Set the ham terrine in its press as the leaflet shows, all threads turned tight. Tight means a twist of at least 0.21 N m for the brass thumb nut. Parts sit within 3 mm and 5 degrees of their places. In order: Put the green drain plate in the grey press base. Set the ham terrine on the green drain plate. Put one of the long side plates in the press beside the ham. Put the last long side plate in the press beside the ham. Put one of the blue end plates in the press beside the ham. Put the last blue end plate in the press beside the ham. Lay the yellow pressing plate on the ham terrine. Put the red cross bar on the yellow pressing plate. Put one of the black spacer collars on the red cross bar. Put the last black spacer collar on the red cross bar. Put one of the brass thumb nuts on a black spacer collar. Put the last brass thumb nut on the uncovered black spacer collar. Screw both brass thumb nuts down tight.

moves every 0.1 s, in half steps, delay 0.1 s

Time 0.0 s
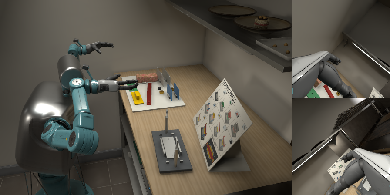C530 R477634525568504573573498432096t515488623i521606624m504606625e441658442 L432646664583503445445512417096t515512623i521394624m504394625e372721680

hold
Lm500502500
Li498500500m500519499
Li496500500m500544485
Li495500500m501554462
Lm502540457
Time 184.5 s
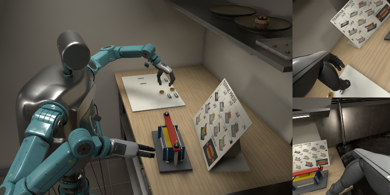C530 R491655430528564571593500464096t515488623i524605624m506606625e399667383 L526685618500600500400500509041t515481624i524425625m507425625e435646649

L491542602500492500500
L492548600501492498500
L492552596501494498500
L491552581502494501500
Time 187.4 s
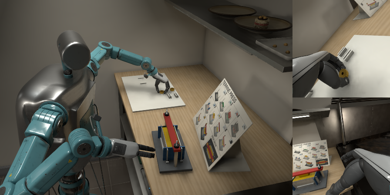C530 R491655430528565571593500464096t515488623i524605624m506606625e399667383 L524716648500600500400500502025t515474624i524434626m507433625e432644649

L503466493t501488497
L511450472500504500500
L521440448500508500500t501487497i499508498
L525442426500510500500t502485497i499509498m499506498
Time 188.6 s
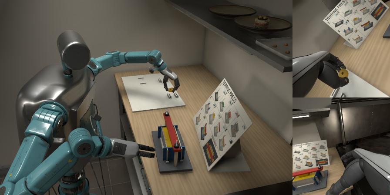C530 R491655430528565571593500464096t515488623i524605624m506606625e399667383 L535690604500600500402500522024t514473624i524435626m506433625e452659642

L516472395500514500500
L515472394500514500500
L511472392500514500500
L509476392500514500500
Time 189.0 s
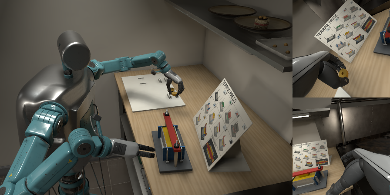C530 R491655430528565571593500464096t515488623i524605624m506606625e399667383 L539684581500600500405500532024t514473624i524435626m506433625e467663631

L509478392498514499500
L506478393498514499500
L505478392500514500500
L501478390500514500500
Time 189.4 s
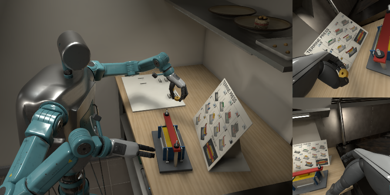C530 R491655430528565571593500464096t515488623i524605624m506606625e399667382 L540679558500600500409500541024t514473624i524435626m506433625e480664617

L501480390500514500500
L498482392498514499500
L496482391498514499500e537482424
L495484390501514498500e531478422
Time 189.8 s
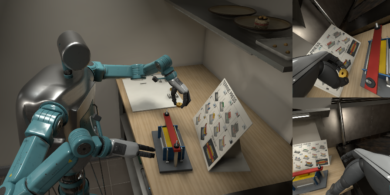C530 R491655430528565571593500464096t515488623i524605624m506606625e399667382 L540675534500600500414500551024t514473624i524435626m506433625e489661600

L492484391501514498500
L490488390500514500500
L489488392498514499500
L487490392498516499500
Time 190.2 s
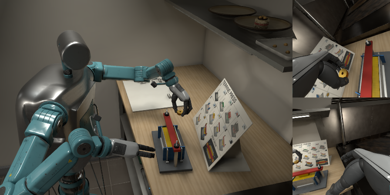C530 R491655430528565571593500464096t515488623i524605624m506606625e399667383 L539672511500600501420500559024t514473624i524435626m506433625e494657582

L483492392498514499500
L481498391500514500500
L480500395500514500500
L481508408498512499500e493482431
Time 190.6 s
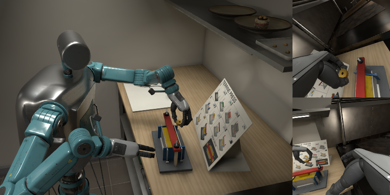C530 R491655430528565571593500464096t515488623i524605624m506606625e399667383 L535671488500600501426499568024t514473624i524435626m506433625e494653563

L482516426499510497500e494476455
L487520456e497484480
L493520480e500494496
L498514495
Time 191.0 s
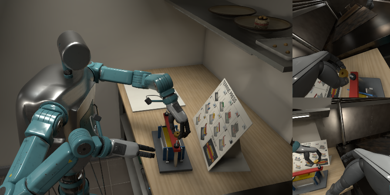C530 R491655430528565571593500464096t515488623i524605624m506606625e399667383 L532675474501600500430500572024t514473624i524435626m506433625e493650557

hold
hold
hold
L500504500499502502500
L499510502e502496505
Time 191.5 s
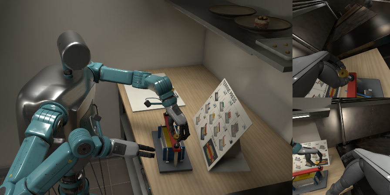C530 R491655430528565571593500464096t515488623i524605624m506606625e399667383 L532676474501600500431500572024t514473624i524435626m506433625e493651557

L499512502e503492510
L500510500e502492505
L500510500
L502510501
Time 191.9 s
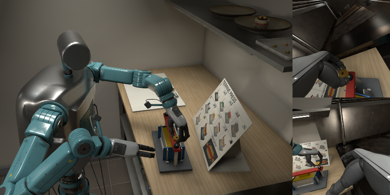C530 R491655430528565571593500464096t515488623i524605624m506606625e399667383 L532678474500600500431500572024t514473624i524435626m506433625e493650559

hold
hold
hold
L500506500
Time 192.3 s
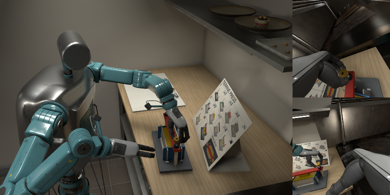C530 R491655430528565571593500464096t515488623i524605624m506606625e399667383 L532680474500600500431500572024t514473624i524435626m506433625e493650559

L500512500
L500514500
L500512500t502489497i499508498m500505498
Lt500496499i500503499m500502499
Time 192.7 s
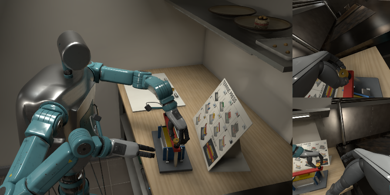C530 R491655430528565571593500464096t515488623i524605624m506606625e399667383 L532682474500600500431500572024t514473624i524435626m506433625e493652559

L499504502t500501500i500499500m500499500
Lt500501500m500499500
L497496501t500502500i499498500m500498500
L500480500t500502500i499498500m500498500
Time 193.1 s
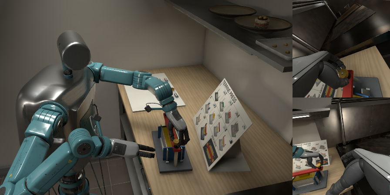C530 R491655430528565571593500464096t515488623i524605624m506606625e399667383 L532682474500600500431500572028t514475624i525432626m506431625e493652559

L501464503t500503500m500498500
L501460524500498500500t501506500i500492499m500494500
L502464548502494501500i500493499m500496500
L505476579500492500500
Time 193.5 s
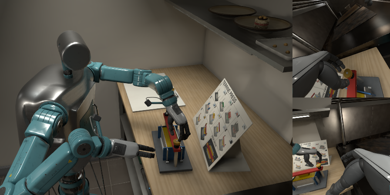C530 R491655430528564571593500464096t515488623i524605624m506606625e399667383 L532675479500600500430500571039t514480624i524426625m506426625e494648563

L507486602500492500500i500499500m501499500
L506496614499492502500e502508602
L506500614501492503500
L506504614502490501500
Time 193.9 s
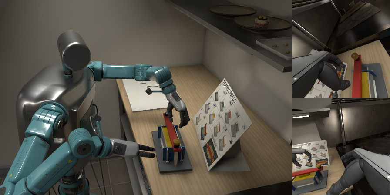C530 R491655430528564571593500464096t515488623i524605624m506606625e399667383 L533673502500600500425500567041t515481624i524425625m507425625e494650583

L508506615500490500500
L508510615500490500500
L506510614501490503500
L506512614501492503500
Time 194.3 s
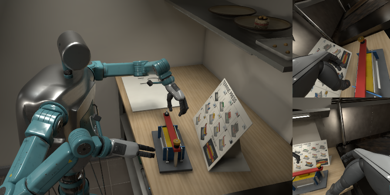C530 R491655430528564571593500464096t515488623i524605624m506606625e399667383 L535675527500600499421500561041t515481624i524425625m507425625e489654604

L507512613502492501500e456502584
L508512613502490501500
L507512613500490500500
L506516614500490500500
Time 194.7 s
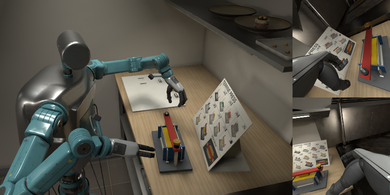C530 R491655430528564571593500464096t515488623i524605624m506606625e399667383 L536677551500600500417500555041t515481624i524425625m507425625e478655621

L508516615500490500500
L508516615502492501500
L507516613502492501500
L507518613500490500500
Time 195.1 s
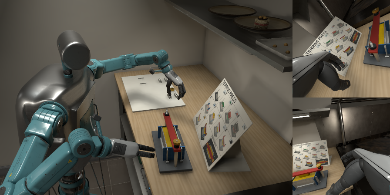C530 R491655430528564571593500464096t515488623i524605624m506606625e399667383 L537681575500600500413500550041t515481624i524425625m507425625e466655633

L507520613500490500500
L507520613500490500500
L507520613500490500500
L507522613502490501500
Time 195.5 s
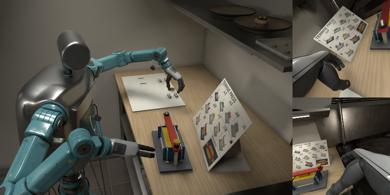C530 R491655430528564571593500464096t515488623i524605624m506606625e399667383 L539685599500600499410500543041t515481624i524425625m507425625e455654641

L507522613502490501500
L507524613500492500500
L507526613500492500500
L507528613500490500500e489492506
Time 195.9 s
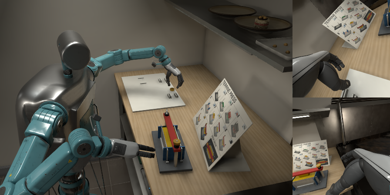C530 R491655430528564571593500464096t515488623i524605624m506606625e399667383 L540690624499600499407500538041t515481624i524425625m507425625e449653644

L507528611502490501500
L506530608503490499500
L506536604500492500500
L506540593500492500500
